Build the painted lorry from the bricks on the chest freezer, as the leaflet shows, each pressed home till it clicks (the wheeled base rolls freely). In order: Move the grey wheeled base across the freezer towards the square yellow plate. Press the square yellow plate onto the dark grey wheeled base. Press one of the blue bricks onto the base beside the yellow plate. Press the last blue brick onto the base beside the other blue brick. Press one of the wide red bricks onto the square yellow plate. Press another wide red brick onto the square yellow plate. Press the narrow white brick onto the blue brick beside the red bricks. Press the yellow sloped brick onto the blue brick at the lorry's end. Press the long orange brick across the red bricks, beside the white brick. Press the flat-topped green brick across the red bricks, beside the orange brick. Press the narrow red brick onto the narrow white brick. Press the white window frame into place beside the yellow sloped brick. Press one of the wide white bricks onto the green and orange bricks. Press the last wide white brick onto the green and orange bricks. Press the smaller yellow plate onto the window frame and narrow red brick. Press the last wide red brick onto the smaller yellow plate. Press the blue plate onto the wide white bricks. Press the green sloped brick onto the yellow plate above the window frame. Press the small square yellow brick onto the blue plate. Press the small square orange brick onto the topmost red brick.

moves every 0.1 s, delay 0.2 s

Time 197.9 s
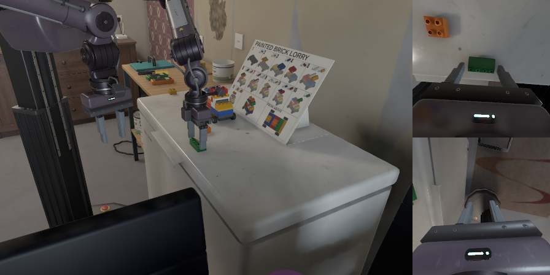C528 R439592423500600500425500434038e390496375 L492616461500600500544500410076e472508518

L502505499
L502504498
hold
hold
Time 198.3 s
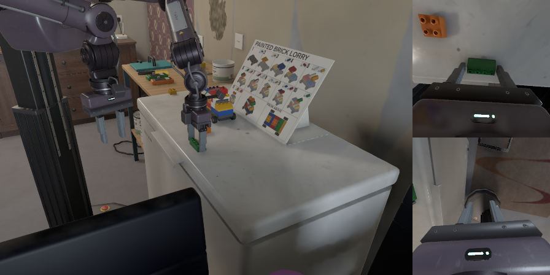C528 R439592423500600500425500434038e390496375 L492618461500600500544500410072e471510518

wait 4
L502503499
hold
L501504498
L501504498
hold
L501503498
L502500499500501500500
L502495500500502500500
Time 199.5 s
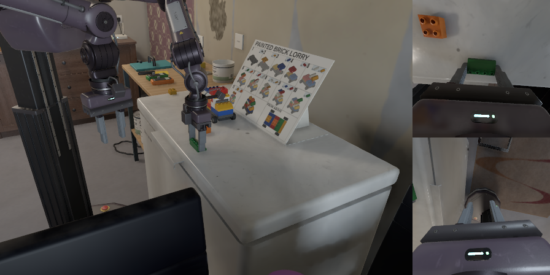C528 R439592423500600500425500434038e390496375 L492618461500600500544500410062e471510517

L504482505500506500500
L507470513501512500500
L512462523501520500500e513456533
L515461531500527501500
